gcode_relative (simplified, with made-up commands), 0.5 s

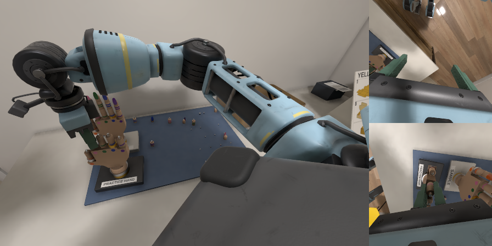R 550 -136 183, 1 -1 -100, 95 -30 1, 16. L 322 174 366, 0 0 -100, 0 100 0, 110. Base. Head -52 40. Camera 177 -67 487, 47 -61 -64, -79 -61 0

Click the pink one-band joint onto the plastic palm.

T1 G91 G1 X0.7 Y-0.2 Z-13.2 A0.0 B0.0 C0.0 S0.0
